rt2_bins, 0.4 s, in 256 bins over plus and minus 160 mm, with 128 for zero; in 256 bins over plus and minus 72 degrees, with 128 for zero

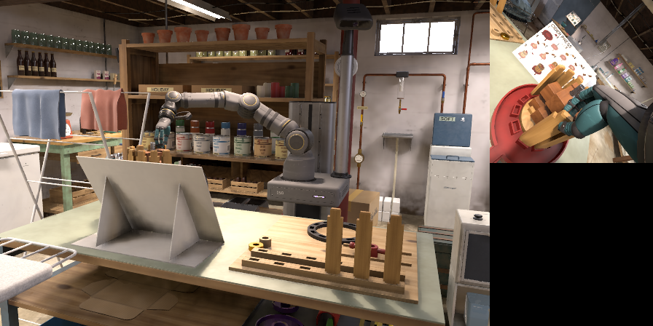R 364 -468 251, 14 2 -99, 99 9 14, 19, tips 13 23 105, 20 55 105, 5 55 105. Base. Camera 1741 411 461, -92 -36 -17, -36 93 1

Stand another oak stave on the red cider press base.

0 143 155 147 129 128 128 182 128 127 128 128 130 128 128 130 128 128 128 128
